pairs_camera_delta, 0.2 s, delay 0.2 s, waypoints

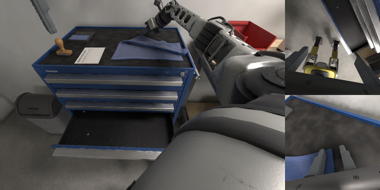R 10 -364 708, -62 8 78, 67 -46 59, 34. L -185 -76 153, 0 67 74, 73 -50 46, 110. Camera 1259, 0 -67 -74

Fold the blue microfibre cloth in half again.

R: position x=-5 y=+8 z=-2 rotation rx=+0.0 ry=+0.0 rz=-0.1 | L: position x=+0 y=+0 z=+0
